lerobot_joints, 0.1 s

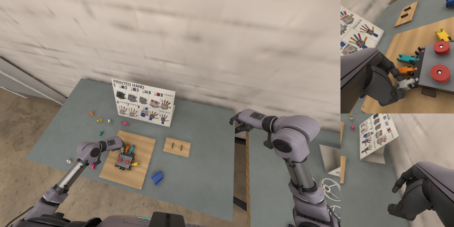R joints 3 51 135 66 -82 -6, 420 -302 299, 0 0 -100, 71 70 0, 13, tips 15 27 124, 22 66 125, 5 44 74, -11 40 66, -27 38 59. L joints -32 44 114 69 -51 -55, 274 349 28, -1 -2 -100, -54 84 -1, 5, tips 15 -31 124, 21 -58 126, 5 -45 63, -12 -43 55, -28 -40 51. Torso joints 604. Base. Camera 218 6 843, 39 4 -92, 11 -99 0
{"right_j1.pos": 3.3, "right_j2.pos": 50.6, "right_j3.pos": 134.6, "right_j4.pos": 65.8, "right_j5.pos": -82.5, "right_j6.pos": -5.7, "right_grip.pos": 14, "right_thumb_x.pos": 15.0, "right_thumb_y.pos": 26.8, "right_thumb_z.pos": 124.5, "right_index_x.pos": 22.2, "right_index_y.pos": 66.2, "right_index_z.pos": 125.3, "right_middle_x.pos": 5.0, "right_middle_y.pos": 43.6, "right_middle_z.pos": 74.3, "right_ring_x.pos": -11.3, "right_ring_y.pos": 40.1, "right_ring_z.pos": 65.9, "right_little_x.pos": -27.0, "right_little_y.pos": 37.6, "right_little_z.pos": 59.4, "left_j1.pos": -31.6, "left_j2.pos": 43.8, "left_j3.pos": 113.7, "left_j4.pos": 68.8, "left_j5.pos": -51.0, "left_j6.pos": -54.7, "left_grip.pos": 6, "left_thumb_x.pos": 15.1, "left_thumb_y.pos": -31.1, "left_thumb_z.pos": 123.9, "left_index_x.pos": 21.4, "left_index_y.pos": -57.9, "left_index_z.pos": 125.9, "left_middle_x.pos": 5.0, "left_middle_y.pos": -45.0, "left_middle_z.pos": 62.6, "left_ring_x.pos": -11.8, "left_ring_y.pos": -42.8, "left_ring_z.pos": 55.5, "left_little_x.pos": -27.7, "left_little_y.pos": -39.8, "left_little_z.pos": 50.8, "t1.pos": 604.1, "forward.pos": 0.0, "left.pos": 0.0, "turn_left.pos": 0.0}

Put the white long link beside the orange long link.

{"right_j1.pos": 3.3, "right_j2.pos": 50.6, "right_j3.pos": 134.6, "right_j4.pos": 65.8, "right_j5.pos": -82.5, "right_j6.pos": -5.7, "right_grip.pos": 14, "right_thumb_x.pos": 15.0, "right_thumb_y.pos": 26.8, "right_thumb_z.pos": 124.5, "right_index_x.pos": 22.3, "right_index_y.pos": 66.3, "right_index_z.pos": 125.2, "right_middle_x.pos": 5.0, "right_middle_y.pos": 43.6, "right_middle_z.pos": 73.6, "right_ring_x.pos": -11.5, "right_ring_y.pos": 40.2, "right_ring_z.pos": 66.1, "right_little_x.pos": -27.1, "right_little_y.pos": 37.4, "right_little_z.pos": 59.3, "left_j1.pos": -31.6, "left_j2.pos": 43.8, "left_j3.pos": 113.7, "left_j4.pos": 68.7, "left_j5.pos": -51.1, "left_j6.pos": -54.7, "left_grip.pos": 3, "left_thumb_x.pos": 15.1, "left_thumb_y.pos": -31.1, "left_thumb_z.pos": 124.0, "left_index_x.pos": 21.4, "left_index_y.pos": -58.0, "left_index_z.pos": 125.9, "left_middle_x.pos": 5.0, "left_middle_y.pos": -44.5, "left_middle_z.pos": 62.9, "left_ring_x.pos": -11.6, "left_ring_y.pos": -42.0, "left_ring_z.pos": 56.0, "left_little_x.pos": -27.5, "left_little_y.pos": -39.9, "left_little_z.pos": 50.8, "t1.pos": 604.1, "forward.pos": 0.0, "left.pos": 0.1, "turn_left.pos": 0.0}
